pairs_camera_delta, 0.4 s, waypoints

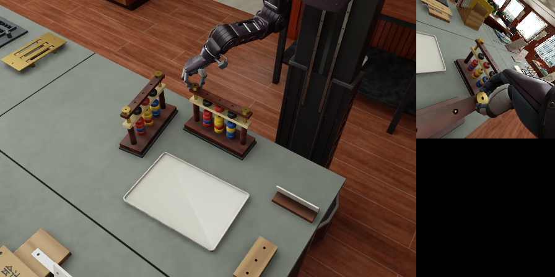R -44 -182 1311, 1 67 74, -100 1 0, 22, tips 13 21 105, 20 55 106, 5 55 105, -9 36 47, -19 35 43. Base. Camera 1061, -1 -66 -75

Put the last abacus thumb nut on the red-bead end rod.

position x=+1 y=+2 z=+0 rotation rx=+0.5 ry=-9.1 rz=-10.5 grip=+3 thumb thumb_x=+0 thumb_y=-2 thumb_z=+0 index index_x=+0 index_y=+3 index_z=+0 middle middle_x=+0 middle_y=+4 middle_z=+0 ring ring_x=+0 ring_y=+0 ring_z=+0 little little_x=+0 little_y=+1 little_z=+0 | base forward=+0 left=+0 turn_left=+0.0
